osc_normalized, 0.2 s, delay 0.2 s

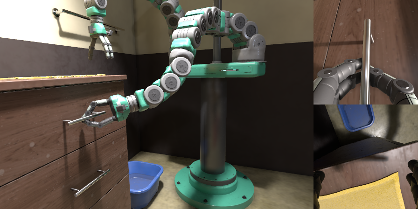R 649 -315 297, 0 0 -100, 0 100 0, 126, tips 0 -75 146, 12 74 147, -12 74 147. L 893 -94 71, 80 -56 -22, 7 -29 96, 0, tips 0 1 144, 12 -5 146, -12 -4 145. Camera 1254 481 215, -78 -60 -17, -60 80 -3

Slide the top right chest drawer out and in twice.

[0.003, 0.005, -0.001, 0.000, 0.000, 0.001, -1.00, 0.000, 0.000, 0.000, 0.000, 0.000, 0.000, 0.000, 0.000, 0.000, -0.044, 0.193, 0.002, 0.000, 0.000, 0.001, 1.00, 0.000, -0.030, -0.023, 0.000, 0.030, -0.016, 0.000, 0.019, -0.020]
